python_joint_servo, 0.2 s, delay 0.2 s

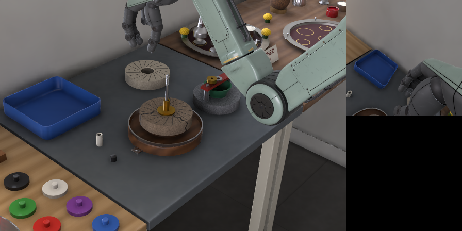R joints 72 31 109 1 -103 -1, 289 -577 258, 0 -1 -100, 33 -94 1, 30, tips 20 31 149, 31 81 150, 8 81 150, -13 48 80. Torso joints 716. Base. Camera 871 519 854, -44 -71 -55, -86 50 4
arm.servo_j([1.259, 0.535, 1.907, 0.016, -1.789, -0.019])
arm.gripper.move(0.030)
arm.move_thumb(0.020, 0.031, 0.149)
arm.move_index(0.031, 0.081, 0.150)
arm.move_middle(0.008, 0.081, 0.150)
arm.move_ring(-0.013, 0.048, 0.080)
torso.move(0.716)
base.move(0.000, 0.000, 0.000)

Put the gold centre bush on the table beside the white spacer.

arm.servo_j([1.308, 0.385, 2.041, 0.044, -1.784, -0.053])
